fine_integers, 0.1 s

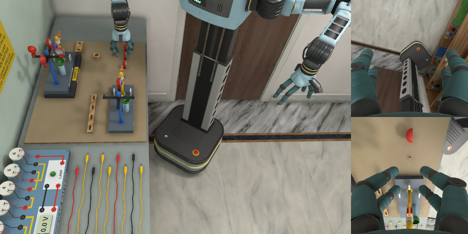R 302 -327 171, 5 4 -100, -57 82 0, 33, tips 19 -25 131, 19 25 131, -19 24 131, -19 -24 131. L 251 469 324, 0 0 -100, 77 -64 0, 112, tips 19 66 131, 19 -66 131, -19 -66 131, -19 66 131. Base. Camera 1180 408 1139, -56 -26 -79, -51 85 8
30153,-32655,17085,-9235,29353,362,3302,1850,-2455,13069,1857,2467,13119,-1857,2435,13095,-1857,-2431,13098,25076,46905,32437,28442,13236,-34,11170,1857,6611,13104,1857,-6614,13101,-1857,-6613,13101,-1857,6615,13101,0,0,0

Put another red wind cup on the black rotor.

27303,-34531,12673,-9256,29349,382,3326,1856,-2532,13061,1857,2557,13114,-1857,2444,13089,-1857,-2441,13092,25071,46914,32436,28449,13241,-46,11170,1857,6611,13103,1857,-6614,13101,-1857,-6613,13101,-1857,6615,13100,5,3,0
